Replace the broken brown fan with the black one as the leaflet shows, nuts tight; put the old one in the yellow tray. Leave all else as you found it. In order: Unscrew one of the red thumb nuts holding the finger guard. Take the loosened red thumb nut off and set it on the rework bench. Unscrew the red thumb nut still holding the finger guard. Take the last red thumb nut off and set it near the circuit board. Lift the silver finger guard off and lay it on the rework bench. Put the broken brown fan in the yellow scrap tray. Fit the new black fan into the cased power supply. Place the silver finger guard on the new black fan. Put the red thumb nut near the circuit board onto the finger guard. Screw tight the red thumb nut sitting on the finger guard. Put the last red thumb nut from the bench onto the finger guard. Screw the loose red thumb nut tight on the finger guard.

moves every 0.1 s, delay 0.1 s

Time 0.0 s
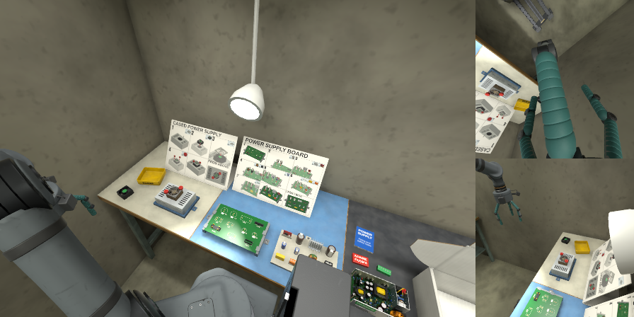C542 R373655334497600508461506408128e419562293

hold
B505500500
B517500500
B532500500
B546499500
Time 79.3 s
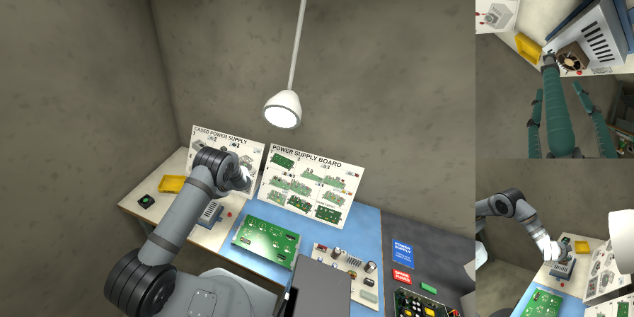C542 R453692404433567532560574471088e484598348

R500521500
R500519500501500501478
R500513500
R501506500
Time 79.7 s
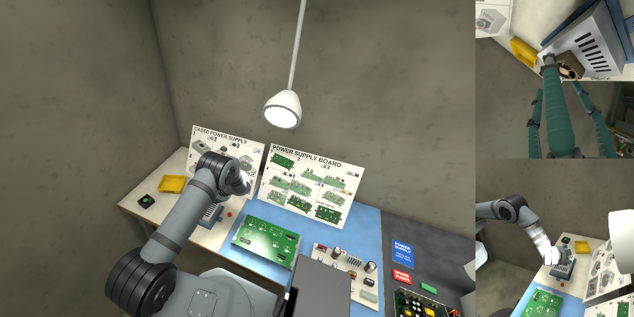C542 R453700404433567532560575471088e485603349

hold
hold
hold
R500497500
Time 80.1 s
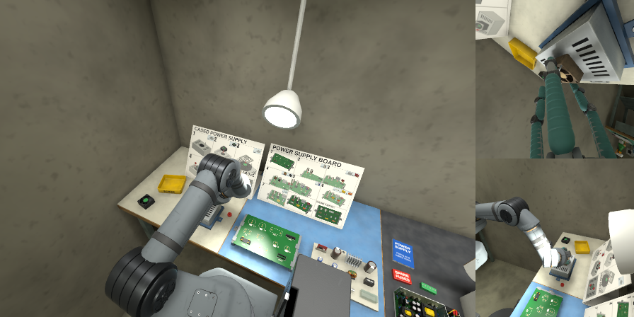C542 R453701404432566532560575471070e486605350

R499494500
R499489500500500500506
R500484500
R500480500
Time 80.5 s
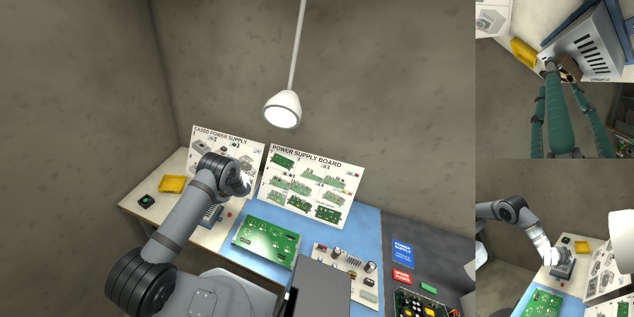C542 R453698404433567532560575471070e485601349

R499478501500500500500
R495479505500502500500
R490483510500506500500
R482490518499511500500
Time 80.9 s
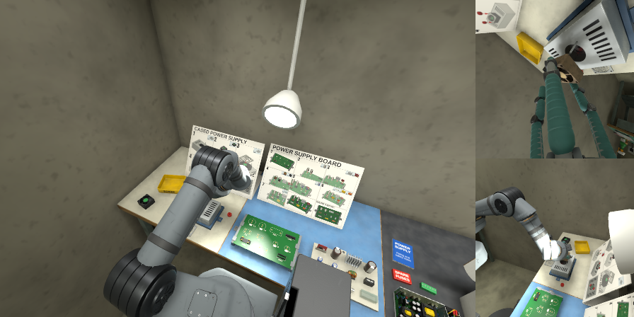C542 R452690405433567533560574471070e483595347

R475494526500515500500
R468500532500519499500
R465504536500522499500
R463505537501523499500
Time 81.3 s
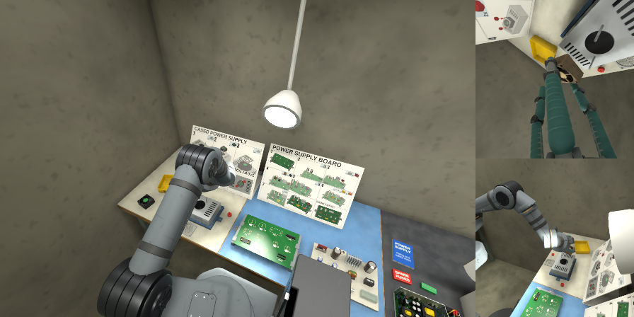C542 R440687417443567547551574456070e468593345

R464505537501523500500
R464505537501523500500
R464505537501523499500
R464505536501523499500
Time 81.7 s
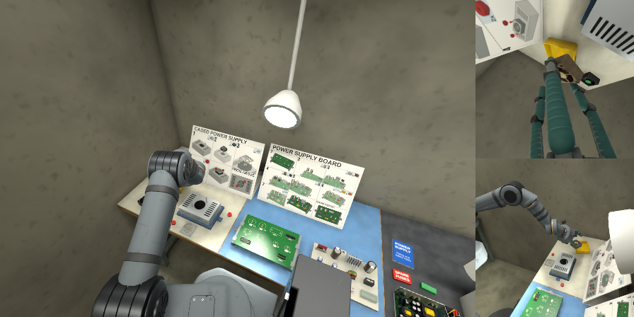C542 R424690434462567563534574442070e449599345

R466507533501522500500
R472514528501518500500
R479520521501514500500
R487523513501509500500
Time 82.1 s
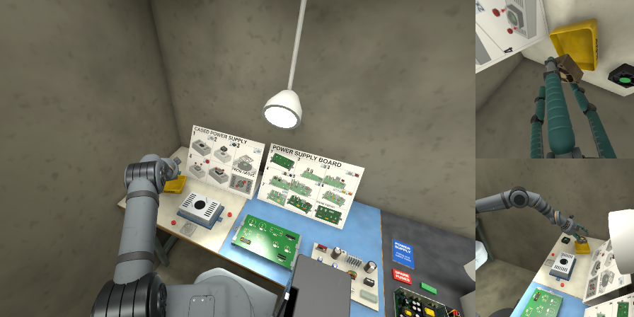C542 R412693446480568571518573435070e436609346

R494522506
R499515502501501500500
R500508501
R501503500
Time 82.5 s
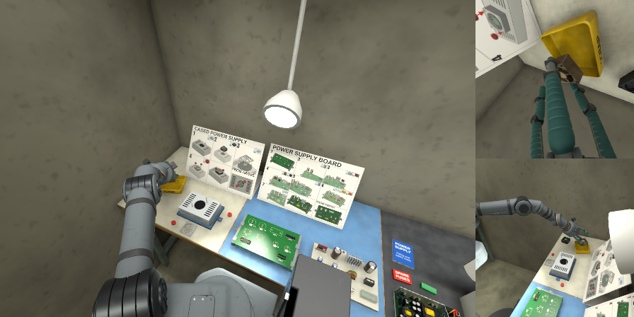C542 R409702449486567573512574434070e432621346

R501502500
hold
R500500500
hold
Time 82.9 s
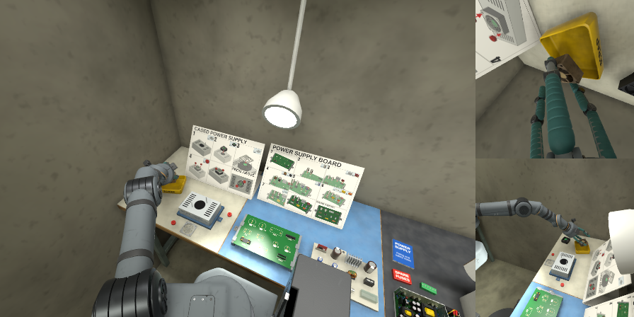C542 R409703449486567573512574434070e432623346

R500504500
R501510500500501500500
R501516501
R500520501
R500520501
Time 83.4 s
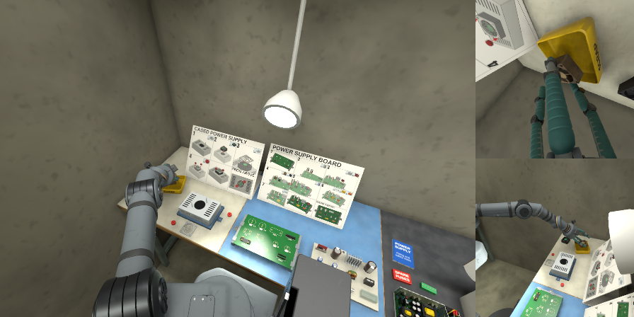C542 R409708449487567573512574434070e432629347

R500516500
R500509499
R500504499
hold
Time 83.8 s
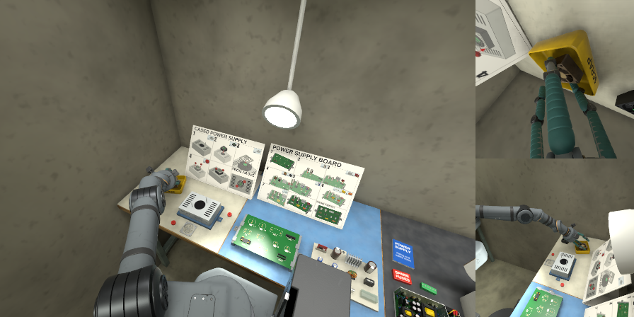C542 R409714449487567573512574434070e432634346

hold
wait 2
R501502500
hold
hold
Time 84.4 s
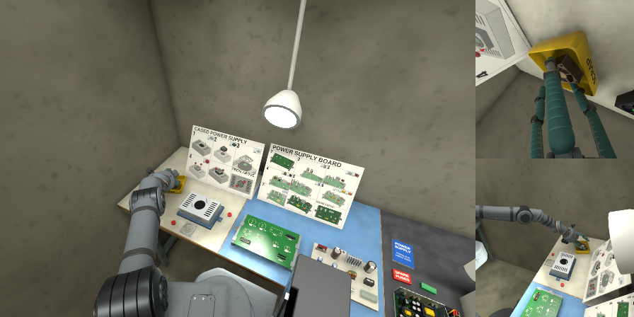C541 R409714450487567573512574434070e432634346

R501502500500500500510
R501502500500500500506
hold
hold
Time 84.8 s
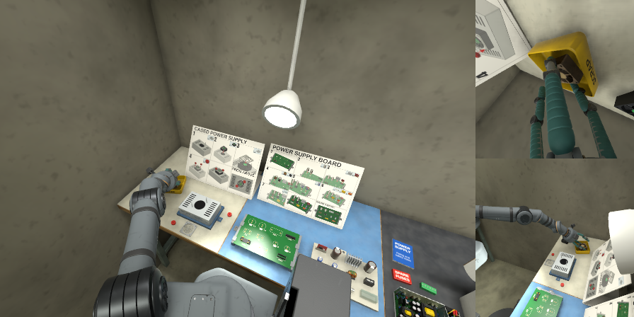C542 R409715449487567573512575434075e432635346

R499498500
R499495500
R499490500
R500485499500499500500
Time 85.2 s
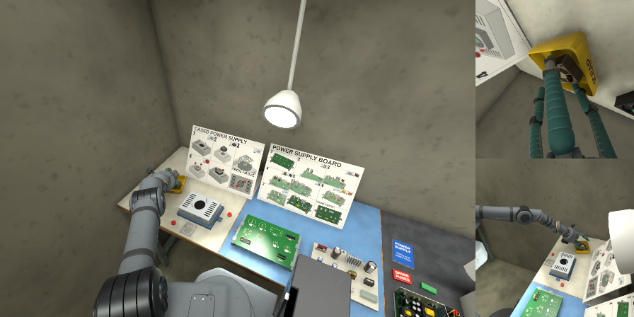C542 R409713449487567573512575434076e432633346

R497483495500497501500
R492482490500493501500
R484484483500488500512
R478489476501483500500
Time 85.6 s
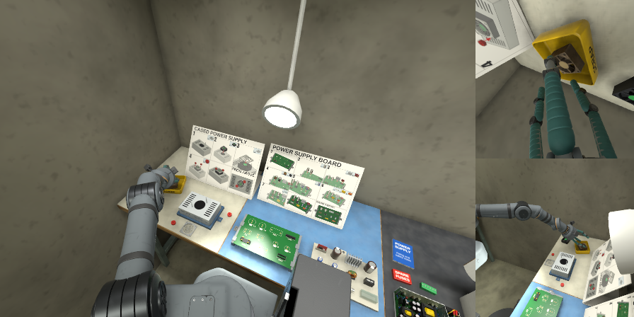C542 R406706446480566572516575436076e433623344

R472495469502479501500
R468500463503475502500
R467503462503473502500
R468505463503474502500
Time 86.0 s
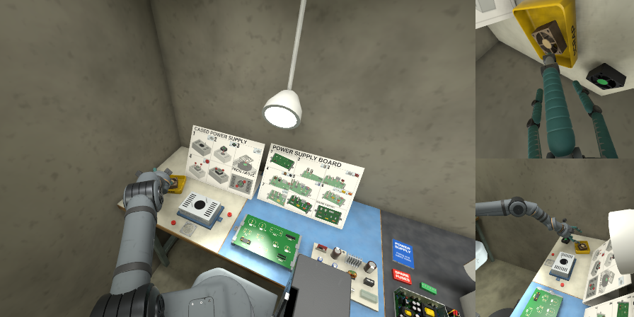C541 R394704432457563565535578447088e436621339

R472505468503478503500
R478505473502482503500
R485504482501487502500
R491505490500493501500
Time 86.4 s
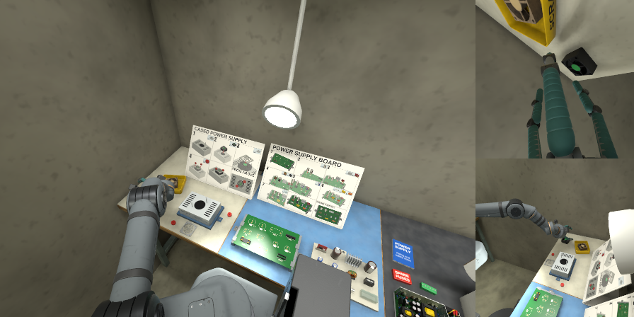C541 R383705420438559551546581463088e438623338

R495503496500496501500
R498501498
hold
hold
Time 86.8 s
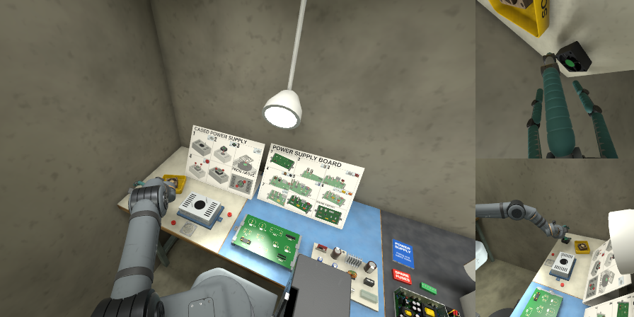C542 R381707418435558548547581465088e438624339

hold
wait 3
R500499501
Re498493504
R500500500e498495504
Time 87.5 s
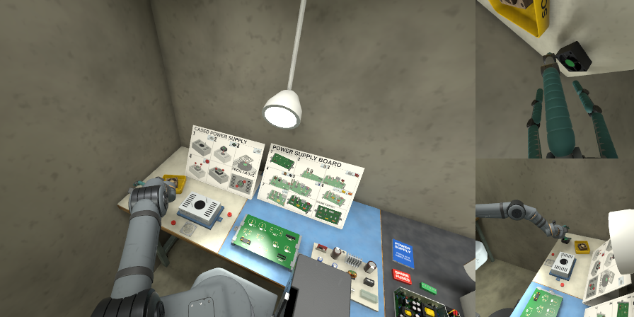C542 R382706418435558548547581465088e438623339

Re499497502
hold
hold
R500507500
